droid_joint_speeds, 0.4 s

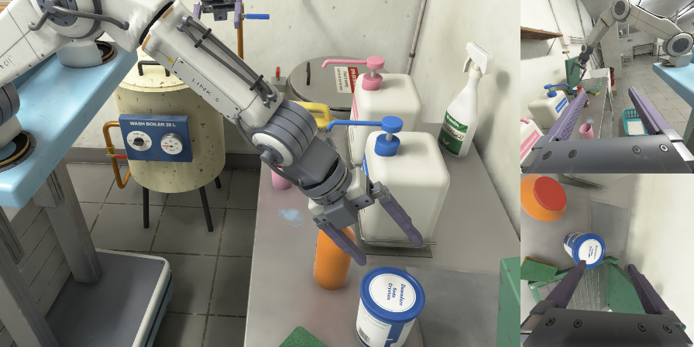R joints 9 46 81 25 14 59, 944 -270 220, 64 0 -77, 77 0 64, 80. L joints 47 37 118 54 101 16, 579 224 328, 17 -98 -7, -98 -16 -7, 80. Torso joints 748. Camera 834 -744 744, -12 75 -65, 99 16 0

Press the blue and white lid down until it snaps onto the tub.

[0.00, -0.04, 0.04, 0.01, 0.00, -0.02, 0.00, 0.00, 0.00, 0.00, 0.00, 0.00, 0.00, 0.00, 0.000]
